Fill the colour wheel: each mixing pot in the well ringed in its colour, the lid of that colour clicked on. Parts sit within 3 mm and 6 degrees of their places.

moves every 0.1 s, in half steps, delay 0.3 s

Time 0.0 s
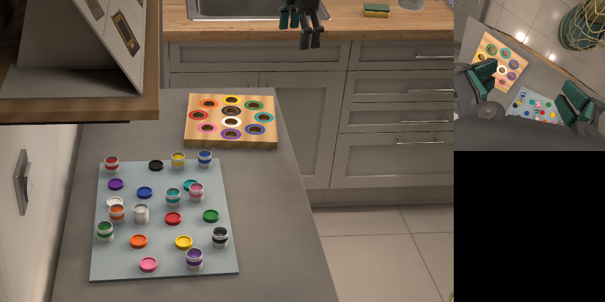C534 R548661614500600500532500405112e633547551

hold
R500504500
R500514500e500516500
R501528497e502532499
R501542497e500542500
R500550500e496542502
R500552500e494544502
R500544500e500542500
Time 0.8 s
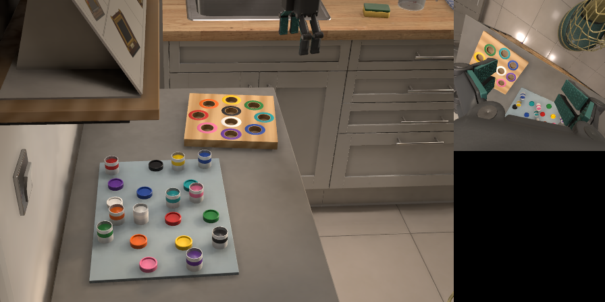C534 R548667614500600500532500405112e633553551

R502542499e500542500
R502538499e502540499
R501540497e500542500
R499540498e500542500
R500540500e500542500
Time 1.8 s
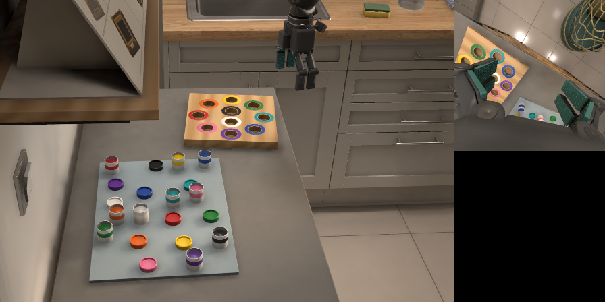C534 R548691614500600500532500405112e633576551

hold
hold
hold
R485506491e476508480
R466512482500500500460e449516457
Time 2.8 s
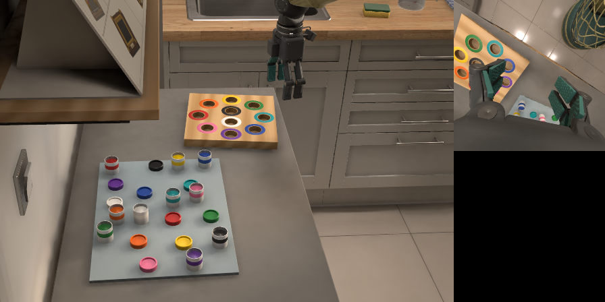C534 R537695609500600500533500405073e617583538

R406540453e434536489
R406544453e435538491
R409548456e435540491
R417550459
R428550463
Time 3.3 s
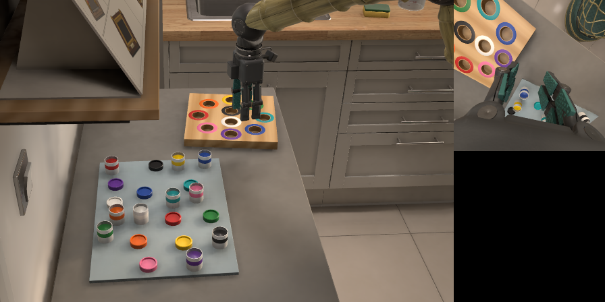C534 R512706596501600500533500405050e597594532

R444548470e459528511
R458544479e468522512
R475536487e477516508
R485526491e485510504
R493516494501500502500e493506503
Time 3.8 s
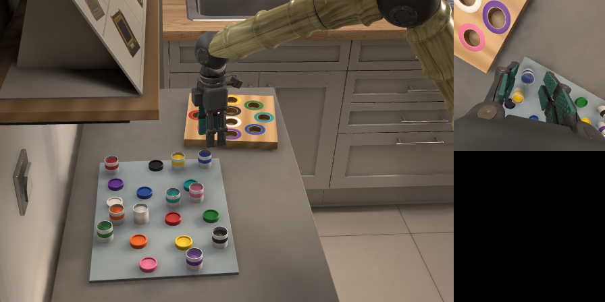C534 R493720587501600500533500405050e583603532

R497508499
hold
R500500500
hold
hold
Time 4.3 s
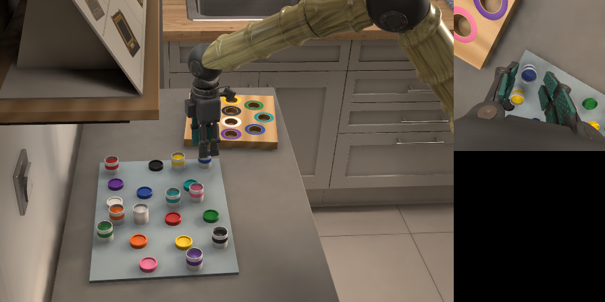C534 R491724586500600500533500405050e580605533

hold
R500510500
R502520499
R502526499
R500526500
R500520500
R500514500
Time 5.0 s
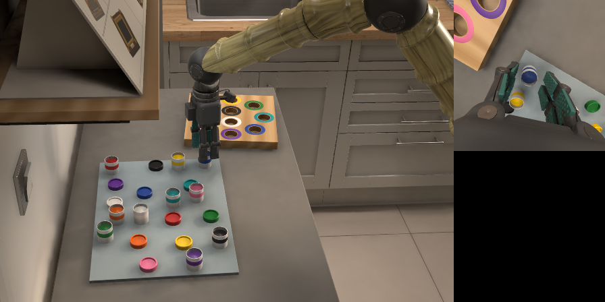C534 R491727587500600500533500405050e579606533

R502508499
hold
hold
R500498500500500500460
R500498500500500500460
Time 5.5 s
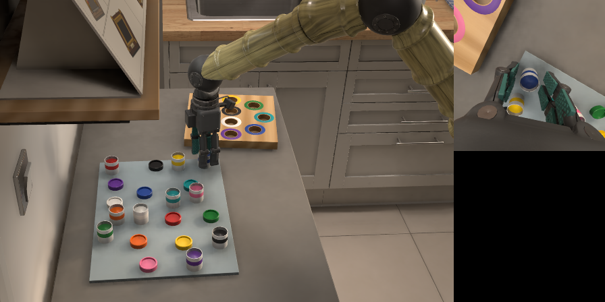C534 R491731587500600500533500405050e577607534

R500498500500500500460
R502500499500500500464
hold
hold
R499500498
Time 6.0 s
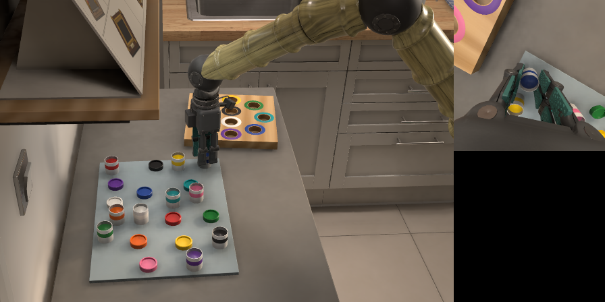C534 R491731587500600500533500405031e577607534

hold
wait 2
R500484500
R503464501
R507446506e523482492
R515438515e528478495
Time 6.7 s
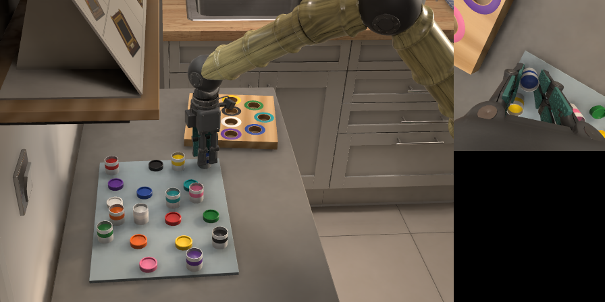C534 R491730587500600500533500405031e578607534

R534450540
R555468562
R564484573
R565492575e525476539
R566498572e522480536
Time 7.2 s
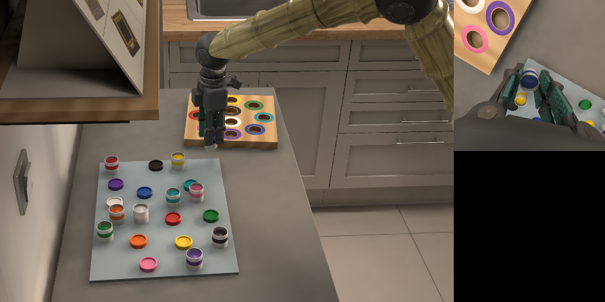C534 R499717595500600500533500405031e586600537

R566500572e523480538
R563500571e522482541
R557504563e518486538
R546508552e513492531
R535510542
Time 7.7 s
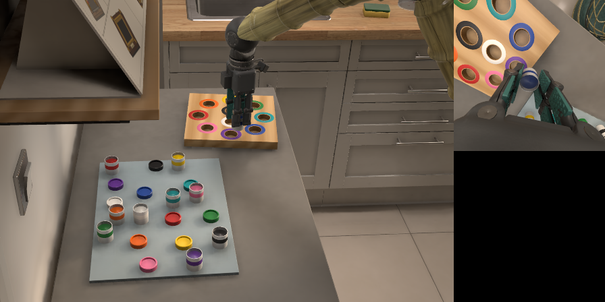C534 R516717615500600500533500405031e593594549

R525514528
R517516514
R507512506
R503506501
hold
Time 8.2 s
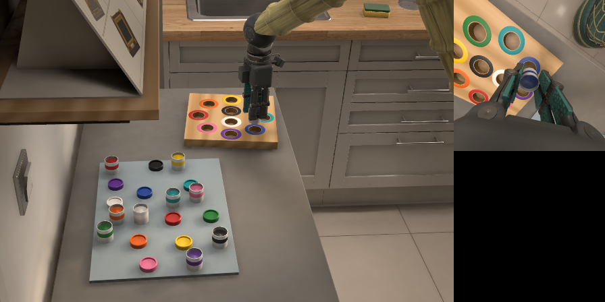C534 R525720625500600500533500405031e595593556

R500500500
hold
hold
hold
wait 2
R501498497
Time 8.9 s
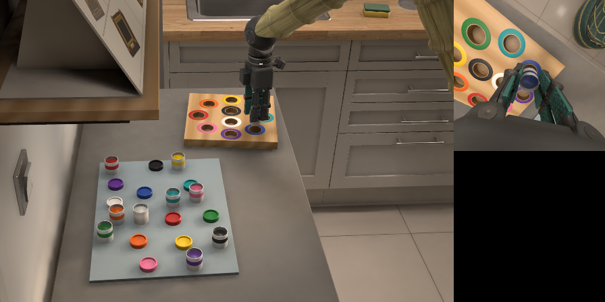C534 R525721625500600500533500405031e594593557

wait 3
R502508499
R501516497
R499520498
R500520500
R502518499
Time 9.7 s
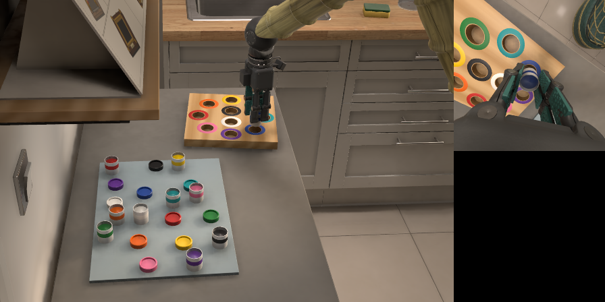C534 R525723625500600500533500405031e594593557

R502518499
R501516497
R499516498
R499514498
R502510499
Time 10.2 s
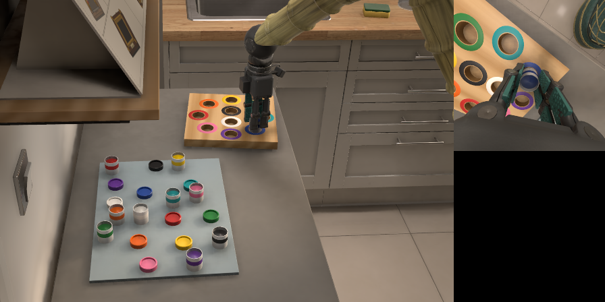C534 R525728625500600500533500405031e592595559

R502504499
hold
hold
R499500498500500500519
R499498498
R501492497
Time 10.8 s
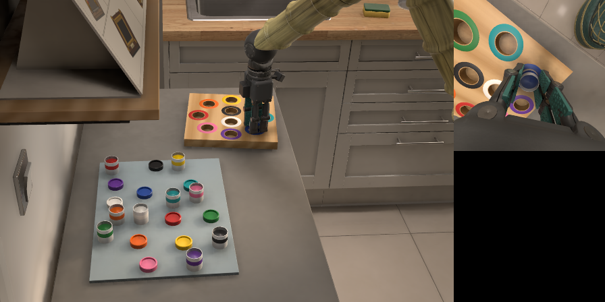C534 R525730625500600500533500405031e591595560

R500484500
R496470495e507494482
R486458487
R464460467
R445470452
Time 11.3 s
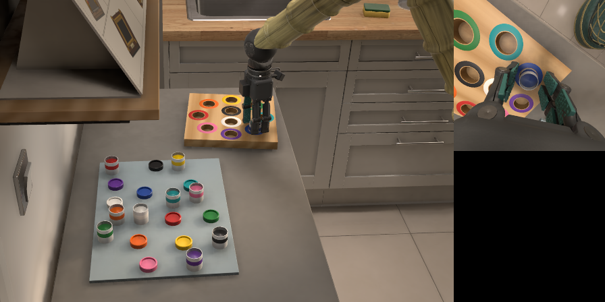C534 R525728625500600500533500405050e592595558

R427484440e472518455
R419494432e465526454
R418498431e463528459
R418498431e465530463
R417500433e465532465
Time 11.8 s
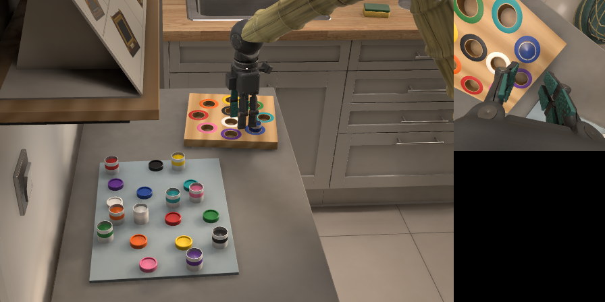C534 R511720613500600500532500405050e587598547

R419502432e464534467
R422500435e468532470
R428500439e469530474
R441502449
R453506461
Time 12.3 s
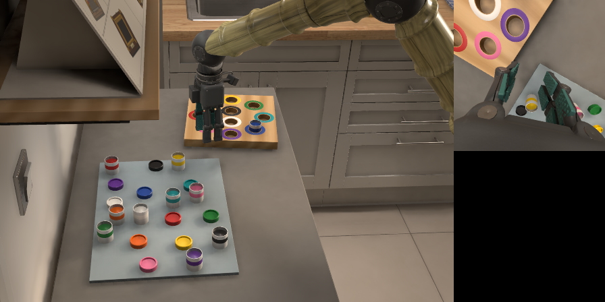C534 R487720593501600501533500405050e577607537

R467508473
R479512481
R489510489
R496504495
hold
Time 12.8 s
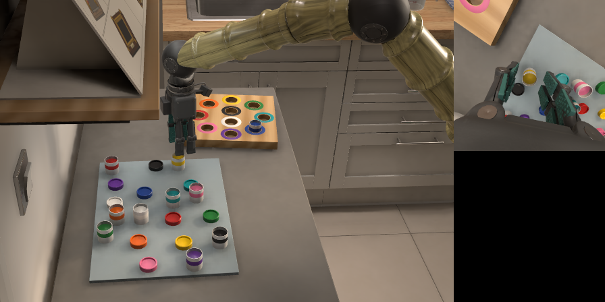C534 R476722584501600500532500405050e571613534

R502500499
hold
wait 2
R500510500
R501522502
R501528502
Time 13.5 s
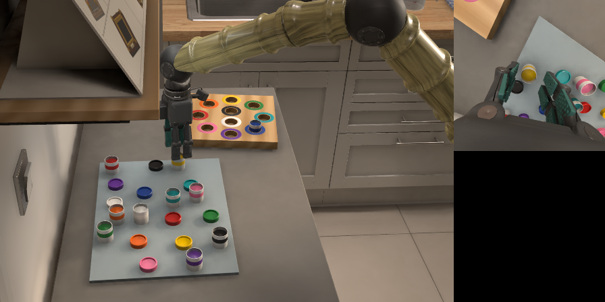C534 R475723583500600500533500405050e571613534

R502526499
R502520499e493510494
R502514499
hold
hold
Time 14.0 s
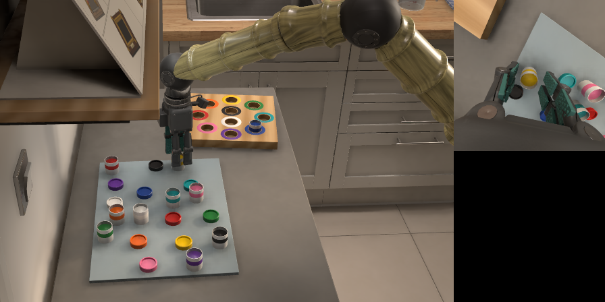C534 R475730583500600500533500405050e569616534

R500498500500500500460
R500500500500500500460
R500500500500500500460
R502500499500500500466
hold
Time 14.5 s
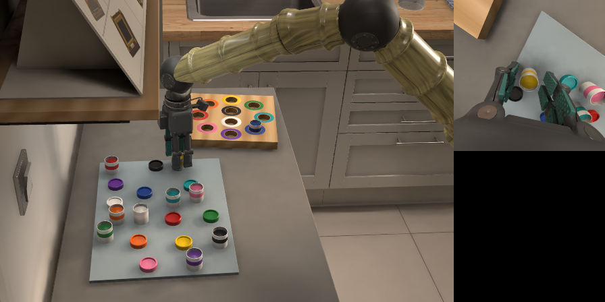C534 R475731583500600500533500405031e568616534

hold
R500484500
R502466504
R510448518
R518442536
R526456561
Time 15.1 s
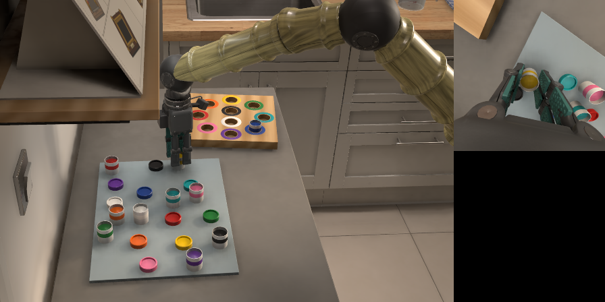C534 R475726584500600500533500405031e570615534

R533474582e513480540
R537488591e508486544
R539494592
R541498591
R540498594
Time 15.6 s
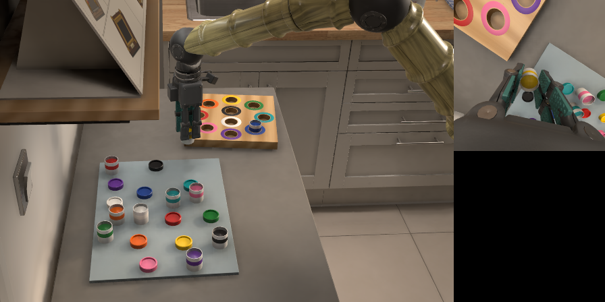C534 R482718601500600500533500405031e574608544

R540498594
R540500594e507496551
R539500592
R538500590
R539498592
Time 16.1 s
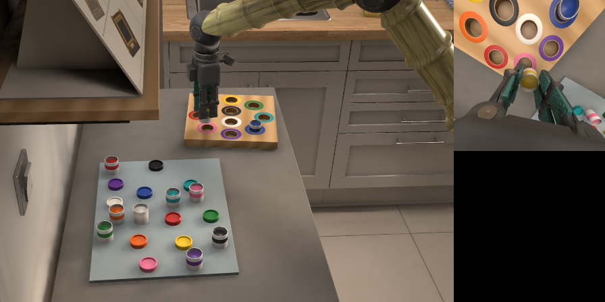C534 R493718627500600500533500405031e577606560

R539498592
R537498586e507504551
R534500579
R527502564
R525506553
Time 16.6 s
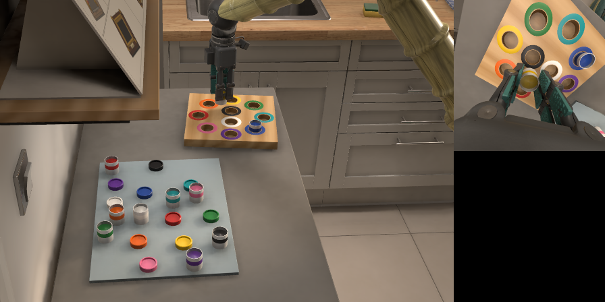C534 R503718652500600500533500405031e580606576

R518508538
R512510523
R505506511
R502504504
hold
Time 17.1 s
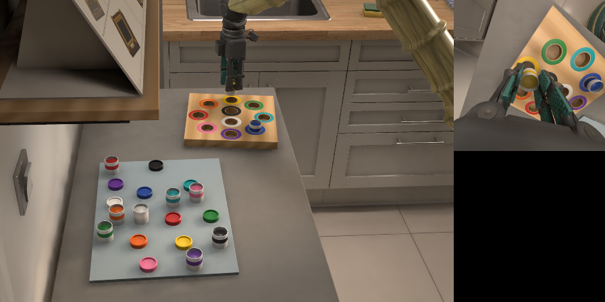C534 R509720665500600500533500405031e581607586

hold
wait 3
R502508499
R503518501
R501522502
R500518500
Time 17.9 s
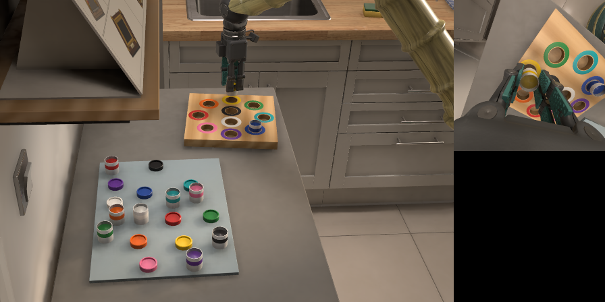C534 R509721665500600500533500405031e581608586

R501516497
R501516497
R502516499
R502516499
R501512497e492506497
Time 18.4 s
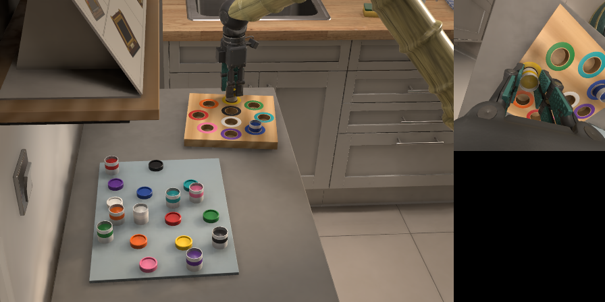C534 R509727665500600500533500405031e579610588

R501508497
R502504499
hold
hold
hold
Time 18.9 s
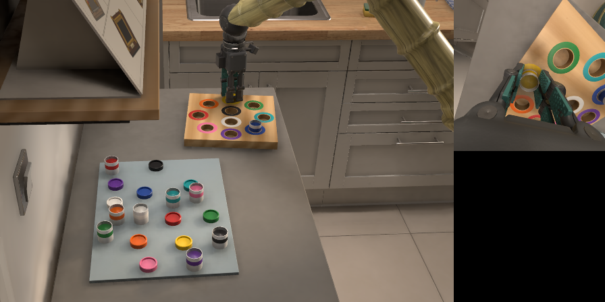C534 R509730665500600500533500405031e578611588

R499500498500500500518
R499498498
R502492499
R501482497
R500468489
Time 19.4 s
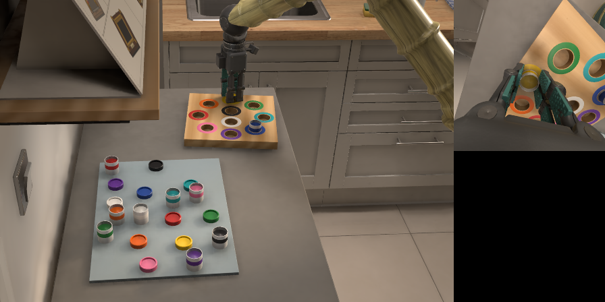C534 R509730665500600500533500405049e578611588

R496458476
R491460449
R487468423
R482480401e500480424
R480492393
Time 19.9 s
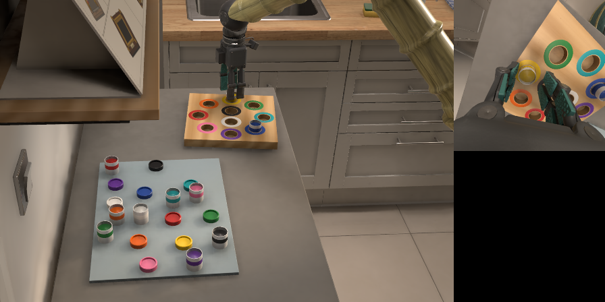C534 R509723662500600500533500405049e580607583

R480498391
R480498391
R481498390e503494425
R481498390e502496423
R481500389e503498427
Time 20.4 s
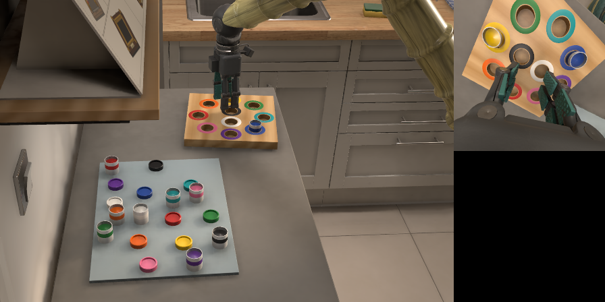C534 R503720635500600501533501405049e581602563

R480498391e507498430
R480498393e508500431
R480498391
R480500391
R480500391
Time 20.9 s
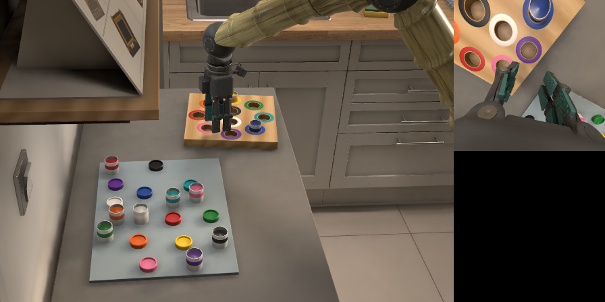C534 R498720605500600501533501405049e582602542

R480500393e510510431
R480498393
R482498397
R485500409
R487504423
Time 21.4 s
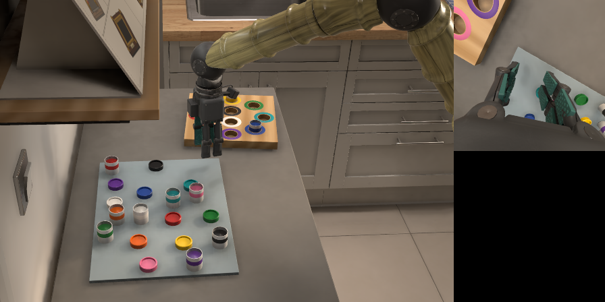C534 R492720576500600501533501405049e584604523

R488506436e503514462
R491508454e500512470
R494510470
R498510486
R500508496
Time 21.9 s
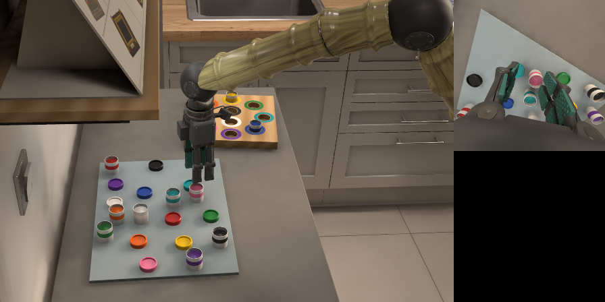C534 R488721554500600501533500405049e586608512

hold
hold
hold
hold
hold
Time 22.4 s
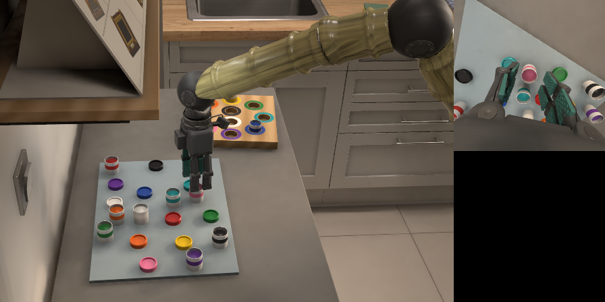C534 R488723551500600500533500405049e585608511

R499510498
R500522500
R500528500
R502526499
R502520499
R500516500
R500508500
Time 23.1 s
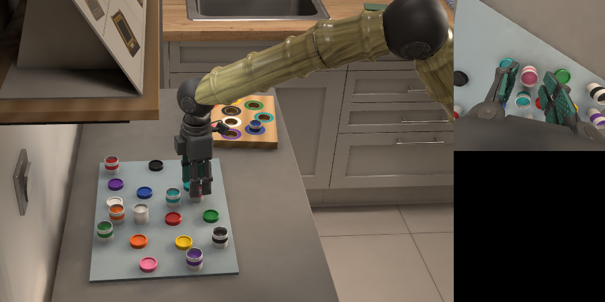C534 R487728551500600500533500405049e583610512

hold
R502498499500500500460
R500498500500502500460
R500500500500502500460
R500500500500500500468
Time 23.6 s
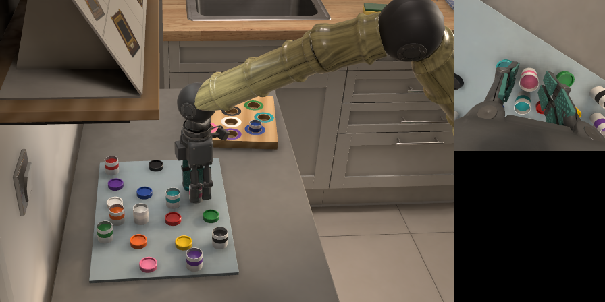C534 R488731551500600500533500405048e582610512

hold
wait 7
R500484500
R501466502
R501446508e521484498
R503438523e519482505
